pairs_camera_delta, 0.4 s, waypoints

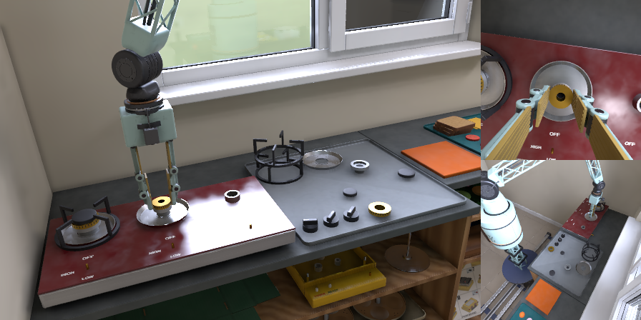R -205 94 1085, 7 90 43, 95 -19 24, 46. Base. Camera 1409, -7 -90 -43

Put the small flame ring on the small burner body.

position x=+0 y=+1 z=+1 rotation rx=+0.0 ry=+0.0 rz=-0.1 grip=+16 | base forward=+0 left=+0 turn_left=+0.0
